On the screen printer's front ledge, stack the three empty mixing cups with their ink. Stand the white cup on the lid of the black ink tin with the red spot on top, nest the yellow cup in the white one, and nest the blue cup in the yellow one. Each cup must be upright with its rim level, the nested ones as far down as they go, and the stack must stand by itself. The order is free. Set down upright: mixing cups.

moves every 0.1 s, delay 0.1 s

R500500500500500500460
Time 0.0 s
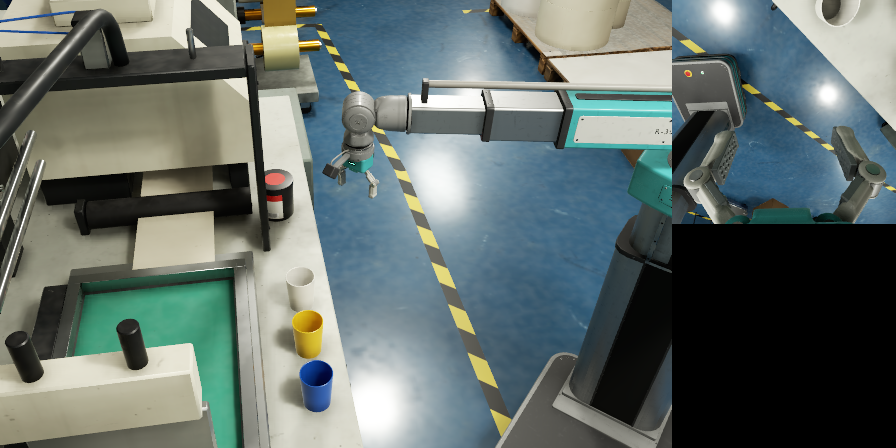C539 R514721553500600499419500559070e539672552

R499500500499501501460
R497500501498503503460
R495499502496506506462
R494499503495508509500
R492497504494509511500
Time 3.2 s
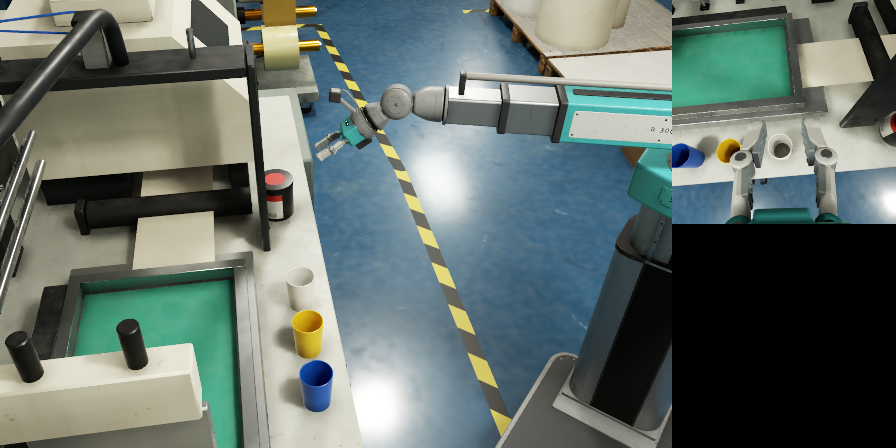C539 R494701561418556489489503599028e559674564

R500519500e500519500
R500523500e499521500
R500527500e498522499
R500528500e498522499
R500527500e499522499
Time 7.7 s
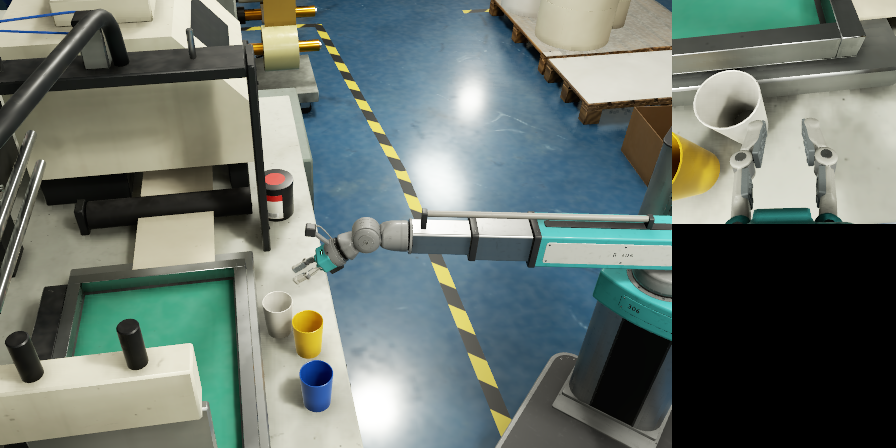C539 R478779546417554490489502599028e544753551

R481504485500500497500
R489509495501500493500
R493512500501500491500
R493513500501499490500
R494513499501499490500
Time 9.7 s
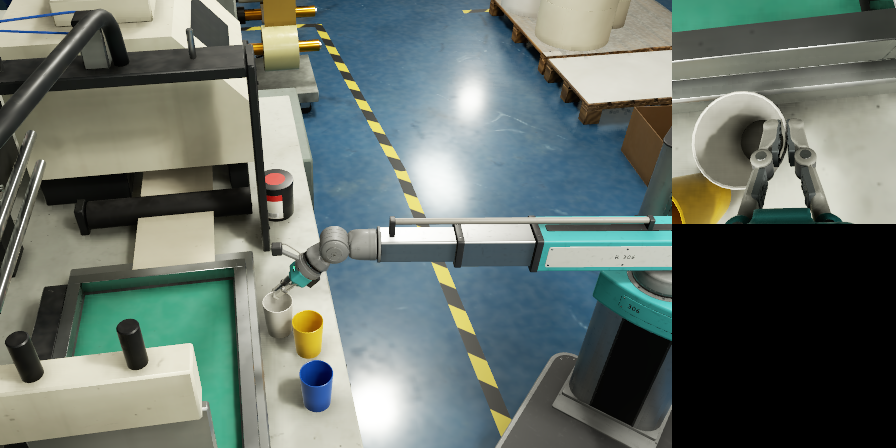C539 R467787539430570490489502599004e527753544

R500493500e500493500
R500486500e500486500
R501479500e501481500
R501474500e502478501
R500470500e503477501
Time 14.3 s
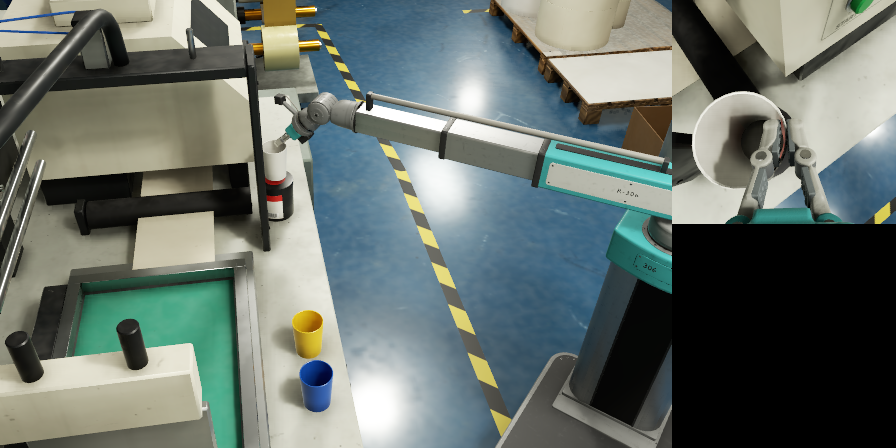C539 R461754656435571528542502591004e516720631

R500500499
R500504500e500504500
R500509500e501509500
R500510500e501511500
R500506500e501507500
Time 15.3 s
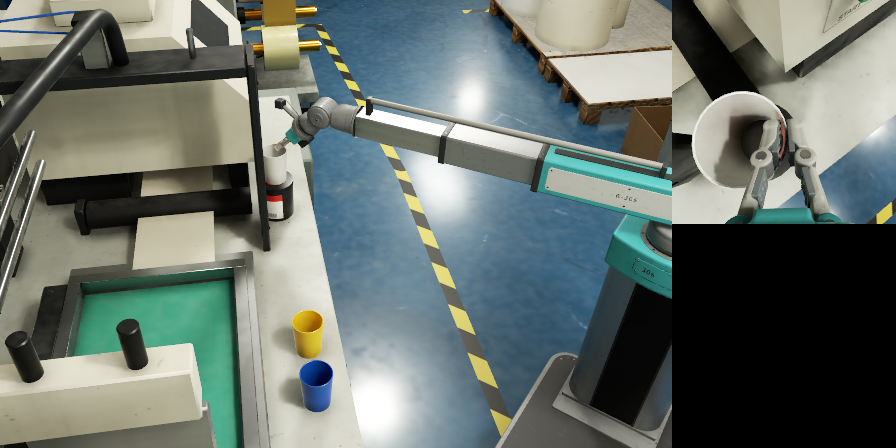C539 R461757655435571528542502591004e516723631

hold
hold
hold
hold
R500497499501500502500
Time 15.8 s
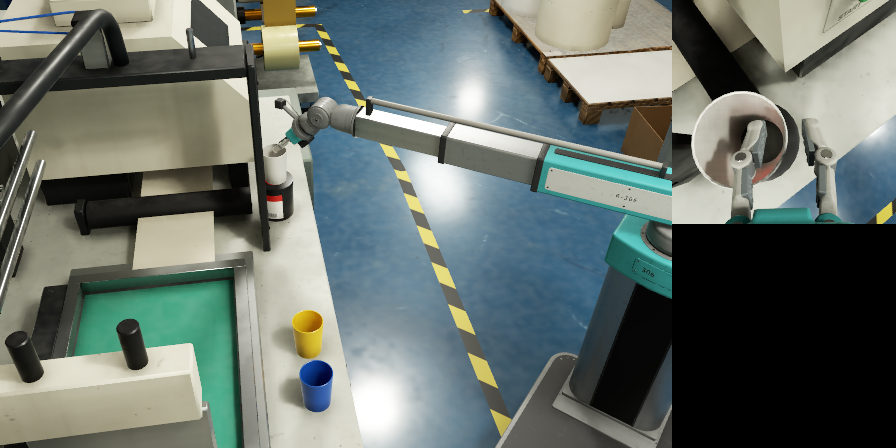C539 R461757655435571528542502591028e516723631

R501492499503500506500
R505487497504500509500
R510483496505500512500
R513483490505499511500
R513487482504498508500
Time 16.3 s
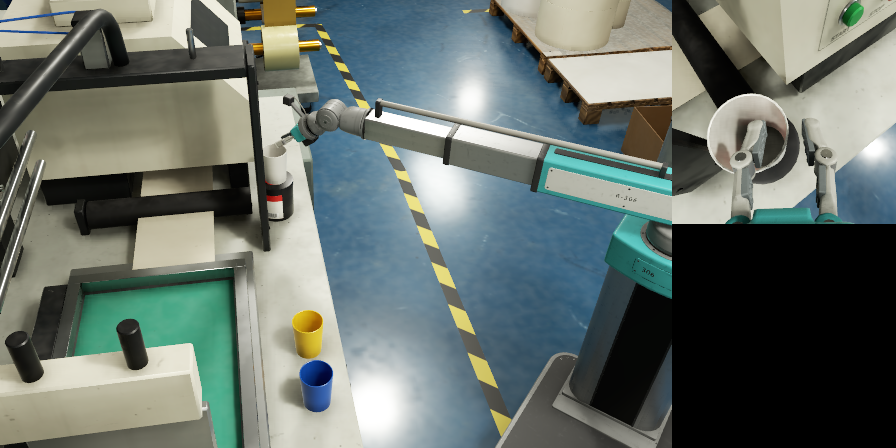C539 R464752654426559533542502591028e522723628

R512492473503497505500
R510496464501496502500
R509499456500495501500
R509501451500494500500
R510501449500494500500
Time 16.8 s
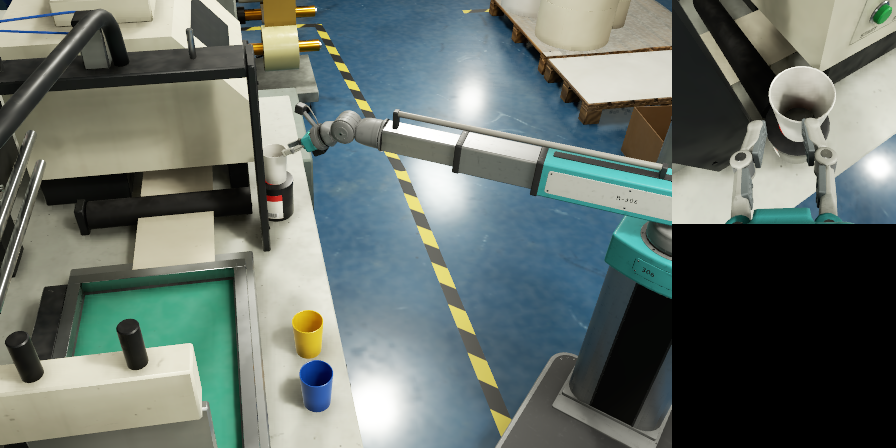C539 R470749636420553529535502594028e532723615

R510501448499494499500
R510500448499494499500
R510500448500493500500
R510501448500493500500
R510501448500493499500
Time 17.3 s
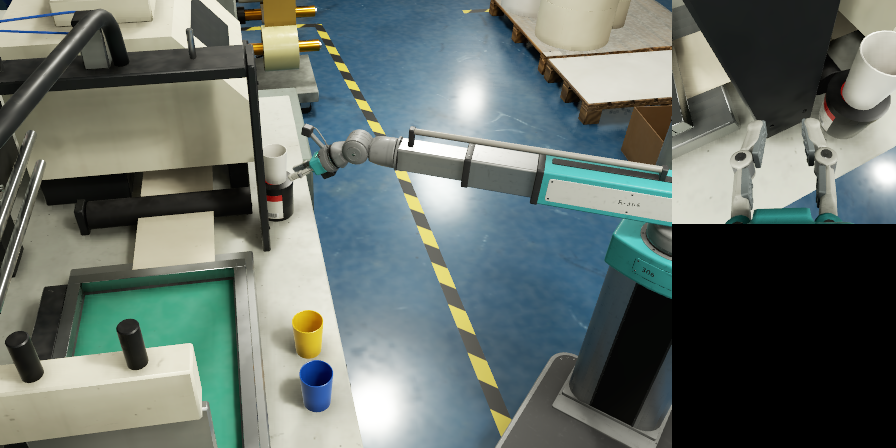C539 R476749608418554519524502597028e540723594

R510501448500494499500
R510500448499494500500
R510501448499493500500
R510501448500493500500
R510501448500493500500
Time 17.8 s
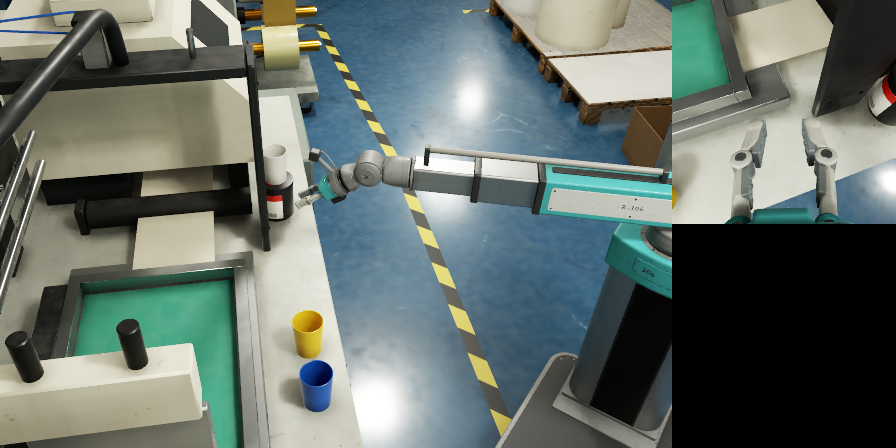C539 R481750580417555509513502599028e546723573

R510501447500493500500
R510501448499494499500
R510501448499494499500
R510500448500493499500
R510500448500493499500
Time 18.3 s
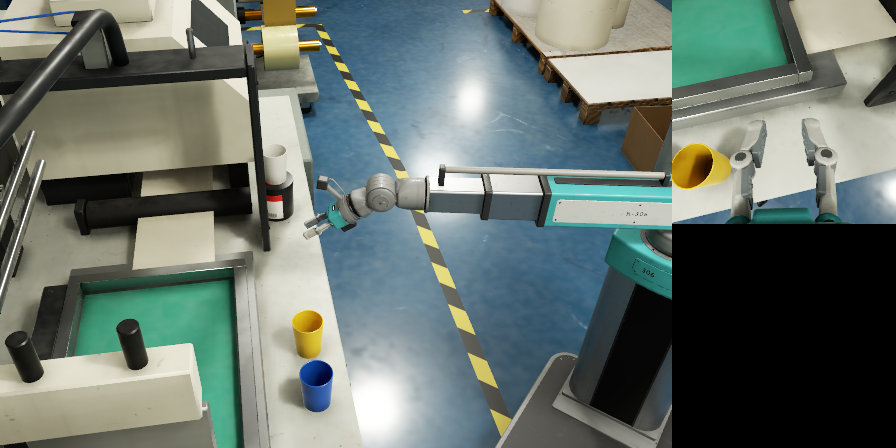C539 R487750551417555500501502600028e552723553

R510500450500494500500
R509501453500494500500
R508501459500494500500
R506501469499496500500
R504500481499497500500
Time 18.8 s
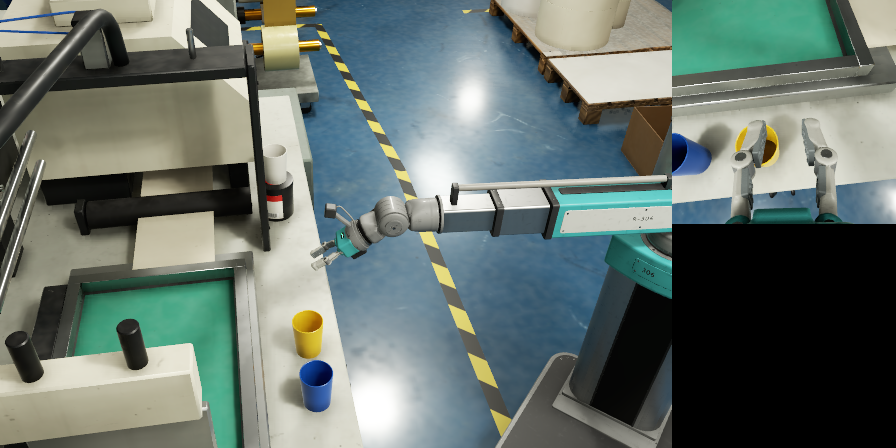C539 R492750527417556491491502600028e557723535

R502500491
hold
hold
hold
R500501501
R500506501e499506500
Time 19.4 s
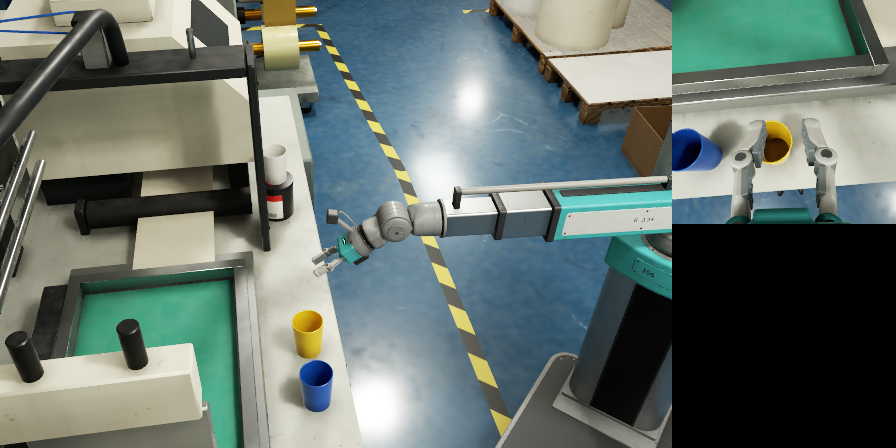C539 R493751523418556489489503599028e558723532

R500514500e499513499
R500521500e499520499
R500527500e498523499
R500529500e497523499
R499528500e498522499
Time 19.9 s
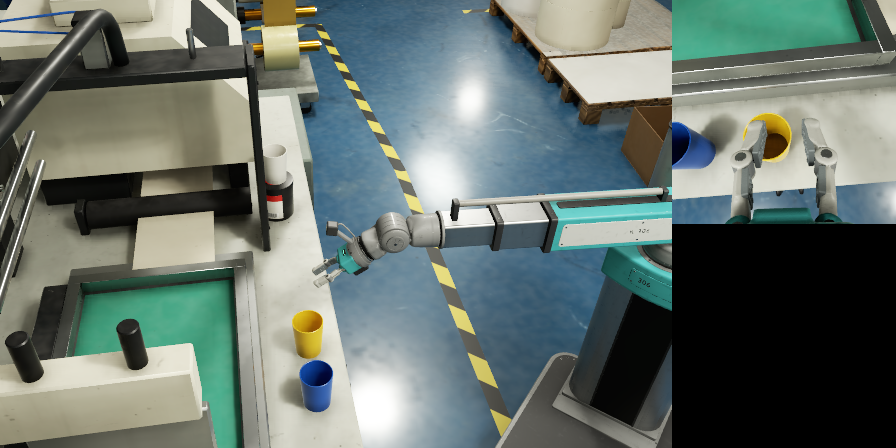C539 R493760523418557489489503599028e558731532

R500526500e499522499
R500526500e500522499
R500526500e500522499
R500526500e500522499
R500523500500500502500e501522500
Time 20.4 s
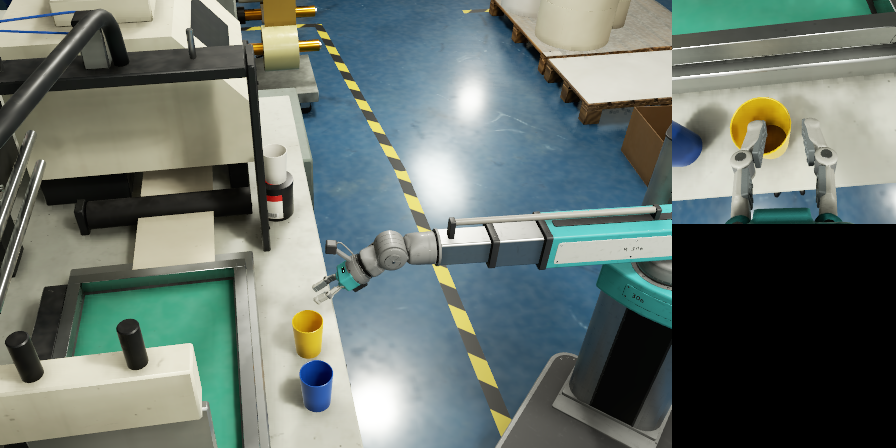C539 R492773523419557489489503599028e557744532

R500516500e502519500
hold
hold
hold
R493504500500500497500
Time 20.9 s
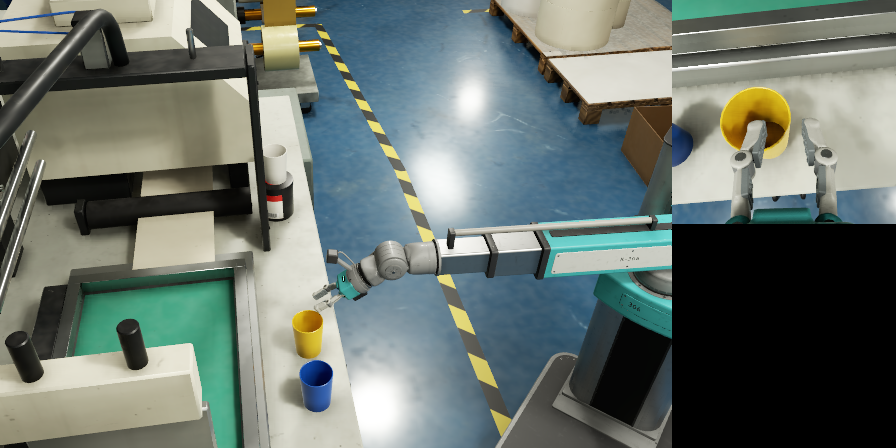C539 R492778523418556489489502599028e558751532

R487509500501500493500
R485514500501500490500
R487517499501500487500
R491517499501500487500
R494514499502500489500
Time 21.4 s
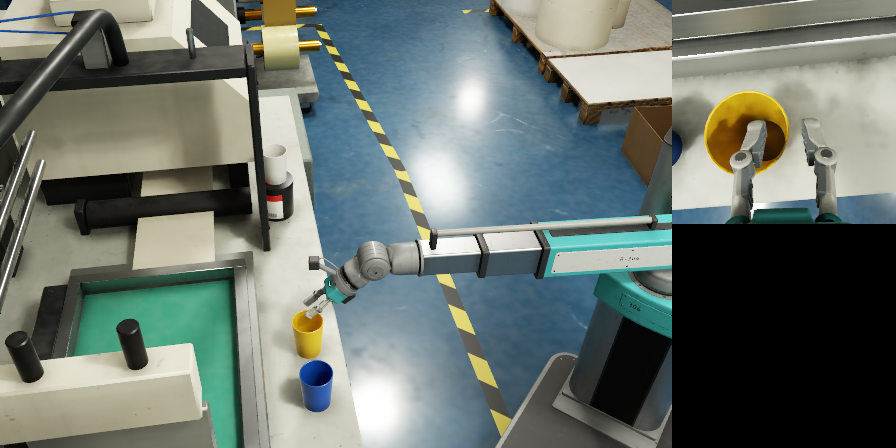C539 R486784523428569490489503599028e548751531

R498508500501500493500
hold
hold
R500500500500500500472
hold
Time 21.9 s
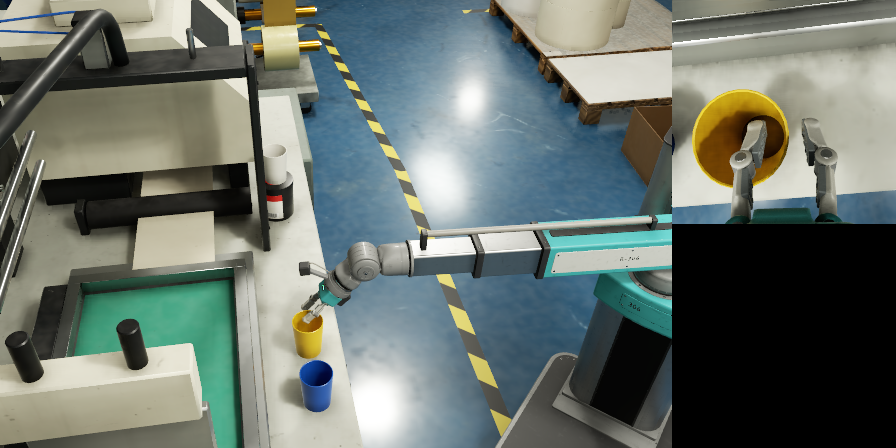C539 R485787523434575491489503599028e543751530

hold
hold
hold
hold
hold
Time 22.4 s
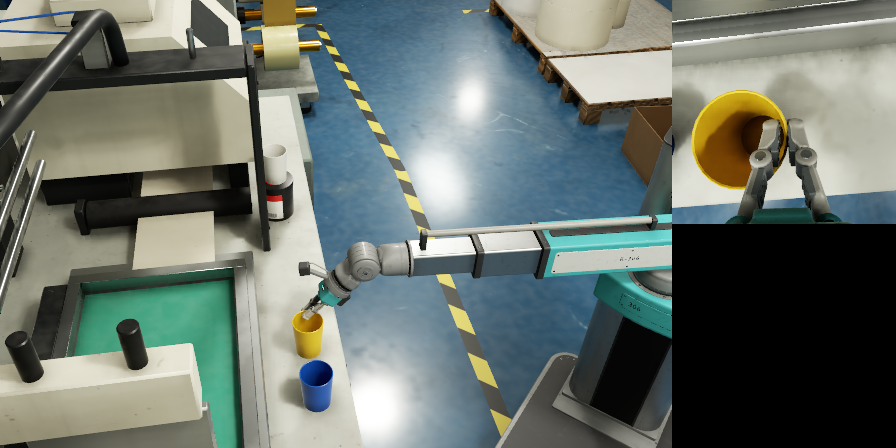C539 R485787523434575491489503599005e543751530

hold
hold
hold
R500499500
R500495500e500496500
R500490500e500490500
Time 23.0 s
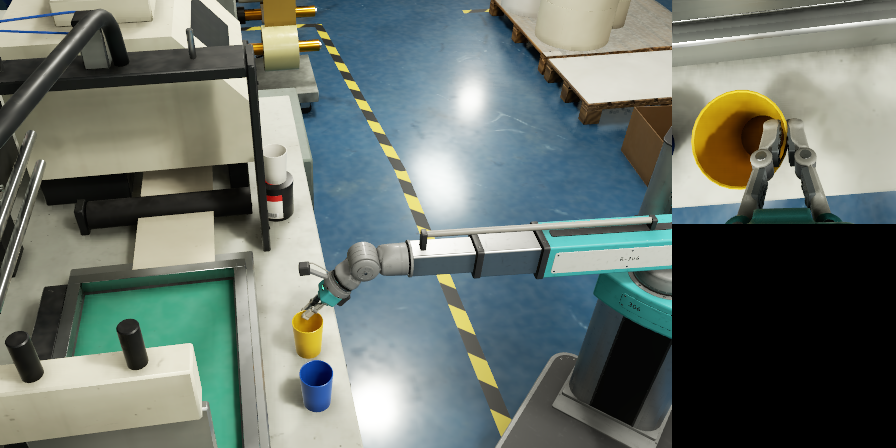C539 R485787523434575491489503599004e543751530

R500484500e500485500
R500480500e500481500
R500476500e501478500
R500472500e503478500
R500471500e503478500
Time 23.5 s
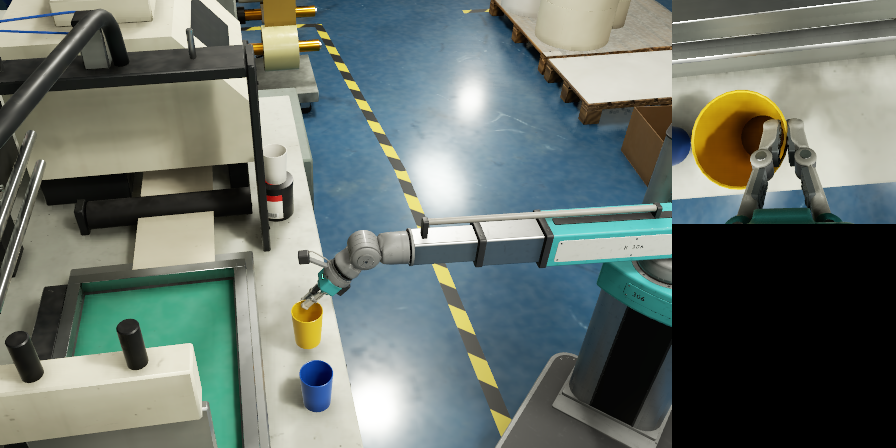C539 R485777523434574491489503599004e543742530

R501471500e503478500
R500473500e501478500
R500474500e500478500
R500473500e501478500
R500472500e501478500
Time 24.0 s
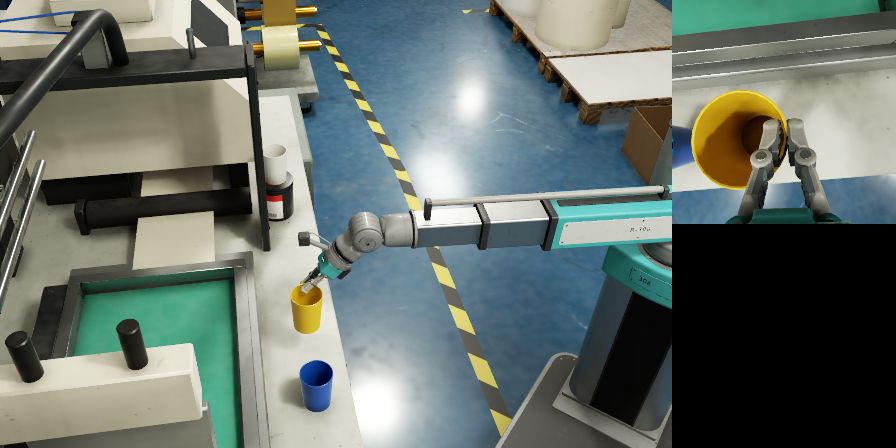C539 R485765523433573491489503599004e543730530

R500473500e501478500
R500474500e500478500
R500474500e500478500
R500473500e501478500
R500474500e501478500
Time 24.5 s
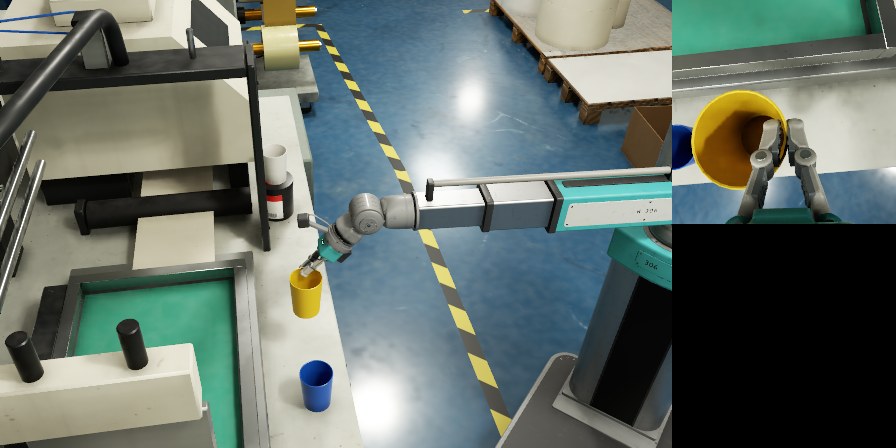C539 R485752523433573491489503599004e543717530

R500474500e501478500
R500473500e501478500
R500473500e501478500
R500473500e501478500
R500474500e500478500
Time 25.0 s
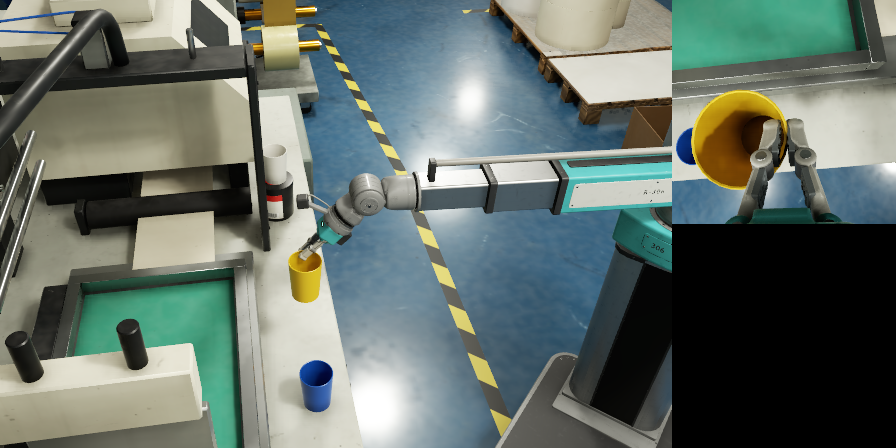C539 R485739523433573491489503599004e543705530

R500477500e499478500
R501482500e498480500
R500488500e499487500
R500495500
hold
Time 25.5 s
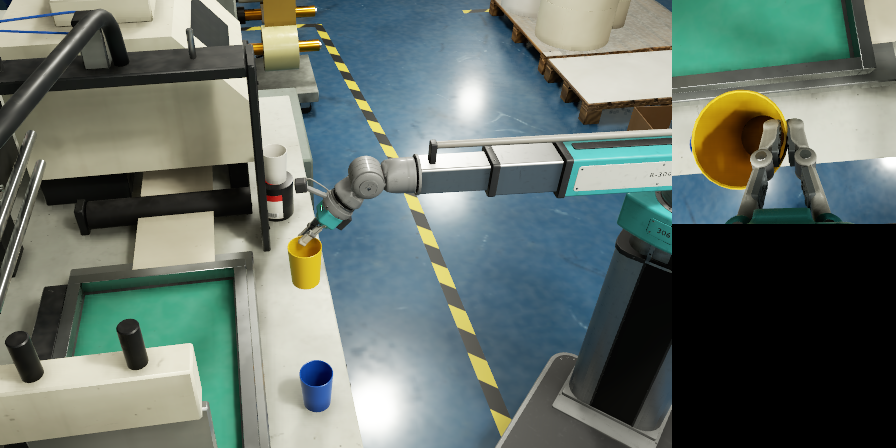C539 R485730523434575491489503599004e543694530

hold
hold
R500499510500501500500
R500499521500502500500
R500499534500504500500
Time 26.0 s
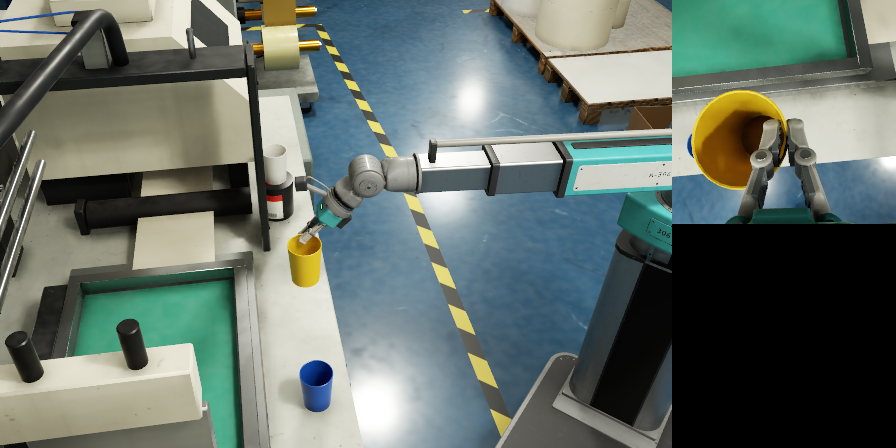C539 R485730526434574492490502599004e543694531

R500500543500505500500
R500500550500506500500
R499500554500506500500
R499500555500506500500
R499500555500507500500
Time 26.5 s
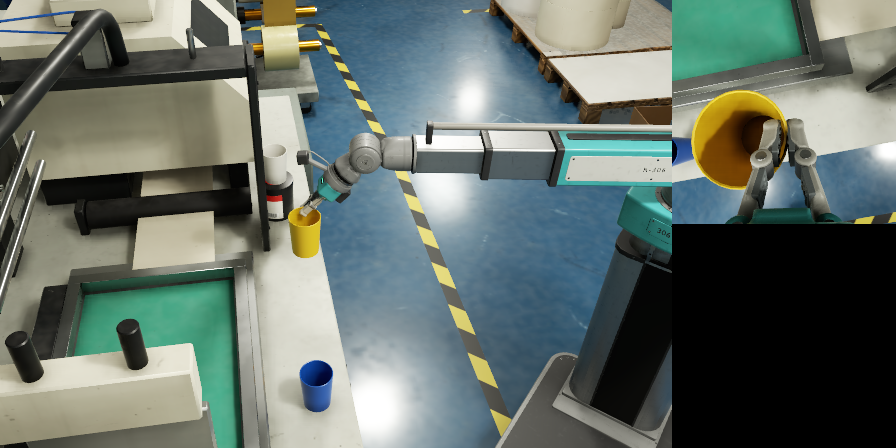C539 R485730551433574497499503600004e543694549

R499500555501507500500
R498500555501506500500
R497500555500506500500
R497500555500507500500
R497499555500507500500
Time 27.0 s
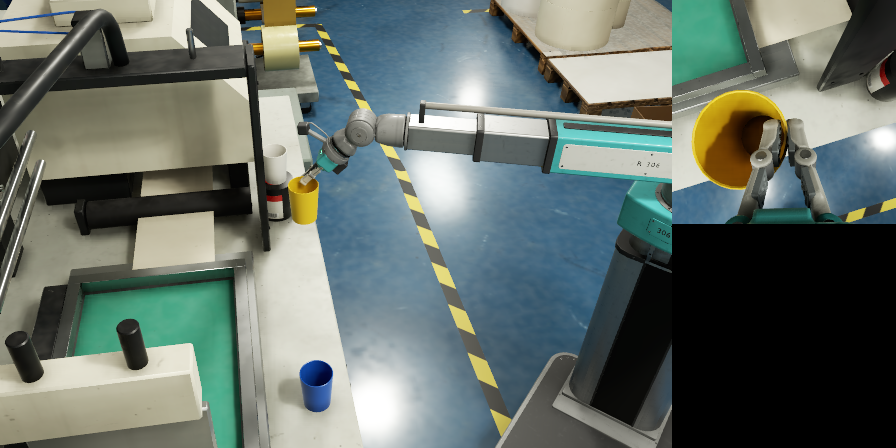C539 R483731580434575505511503599004e541694572

R496499554500507500500
R494500555500507500500
R493500555501506500500
R491500554501506500500
R490499553500507500500
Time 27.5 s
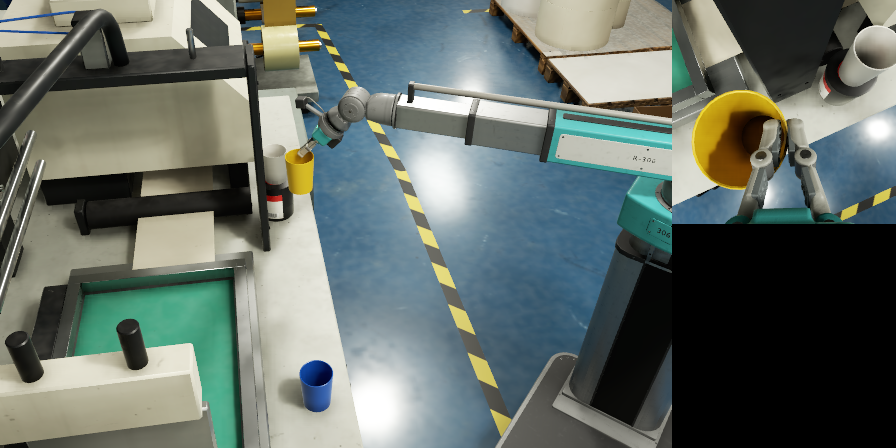C539 R480731610435575513523503597004e537694594

R488500553500507500500
R485500553500506500500
R482499552500506500500
R479499550500507500500
R477499545500506500500
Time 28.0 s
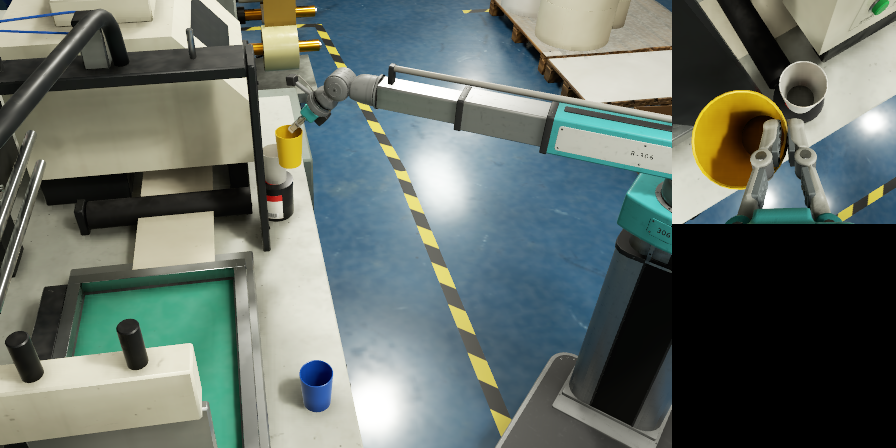C539 R472731638437575521534503594004e528694617

R477499539500505500500
R480499530501505500500
R485499521
R492499510500502500500
R497500503
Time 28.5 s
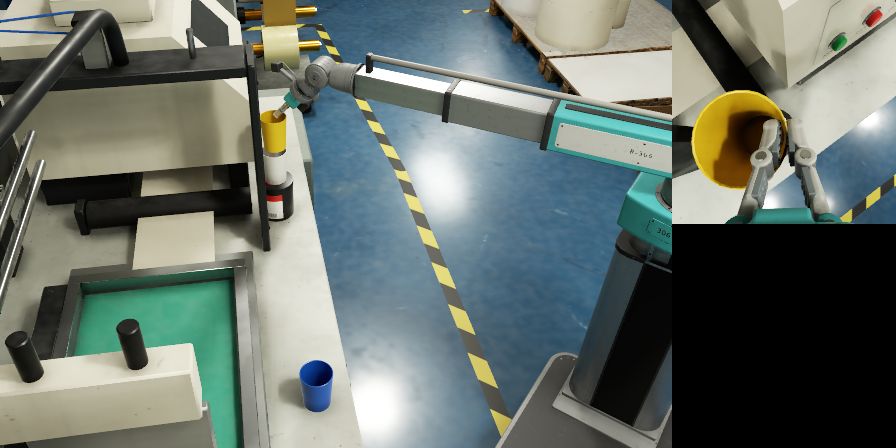C539 R462730655439574526541502591004e516694632

hold
hold
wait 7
R500500499
hold
hold
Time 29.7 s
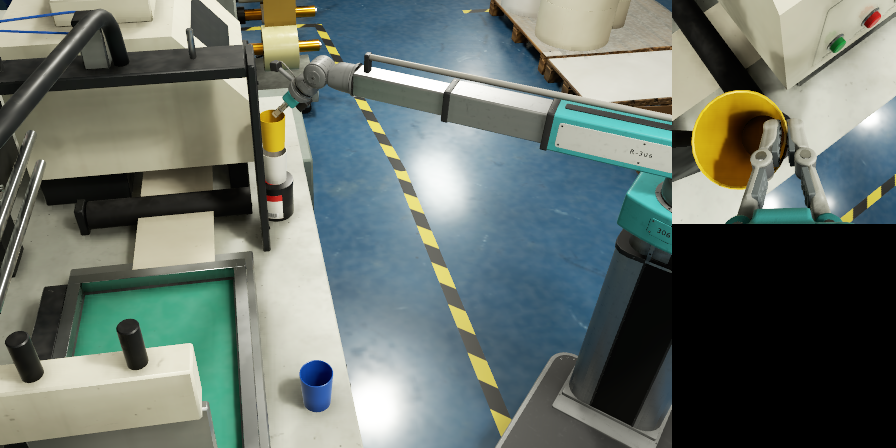C539 R461731655439575526542503591004e515694632

hold
R500502500
R500508500e500509501
R500517500e500516501
R500523500e499522501
R500524500e499523501
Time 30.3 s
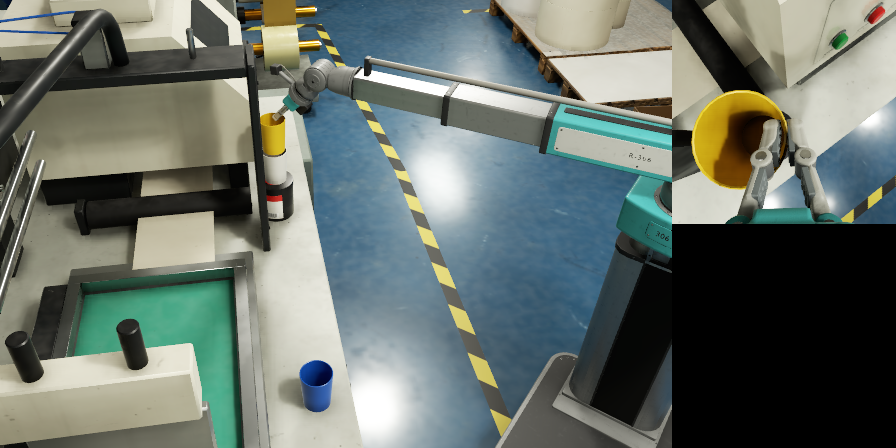C539 R461734655439575526542503591004e515698632

R500521500e500521501
R500513500e500513501
hold
hold
hold
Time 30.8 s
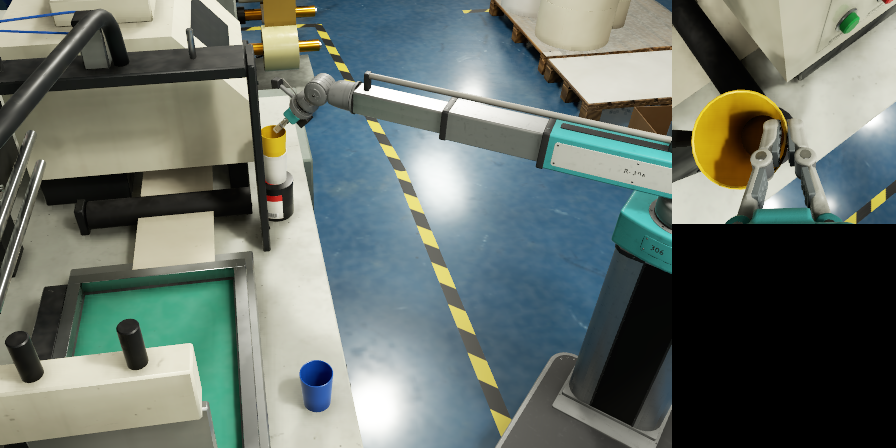C539 R462743655439574526542503591004e515706632

hold
R500500500500499500522
hold
hold
hold
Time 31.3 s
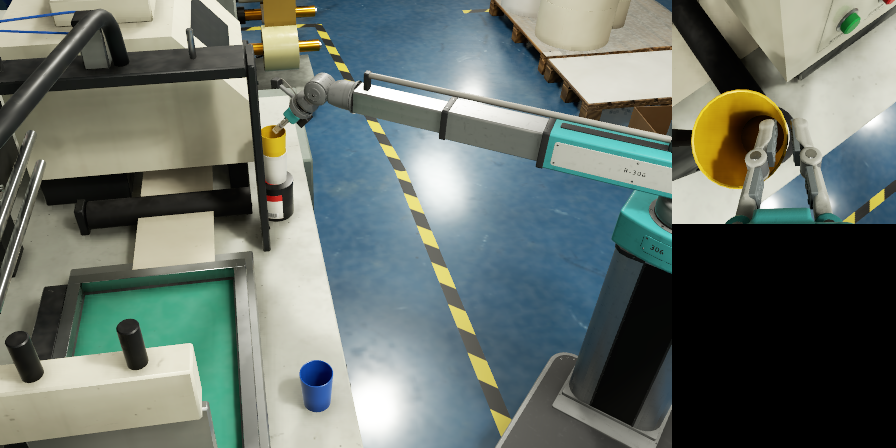C539 R461743655439575526541503591014e515706632

hold
hold
R500499500
R501495499502501504500
R503489498503501508500
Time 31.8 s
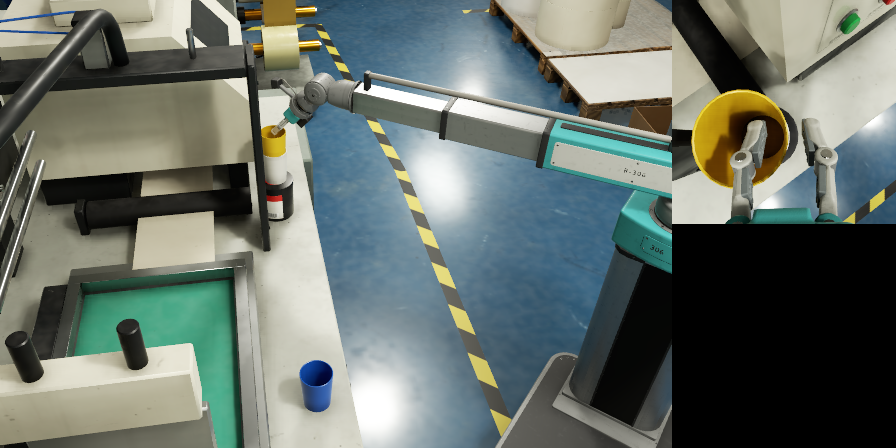C539 R461742655438574526541503591028e515706632

R507484496505500511500
R511482494506500512500
R513485486505499510500
R513489477503498507500
R511493467502497504500
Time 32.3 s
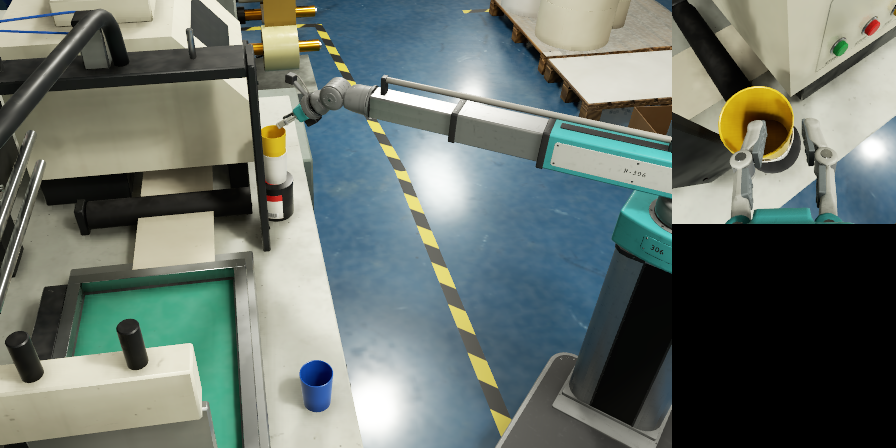C539 R466735651426559531541503591028e525706626

R509497460501497502500
R509499453500496501500
R509500448500495500500
R510500447500495500500
R510500447500495500500
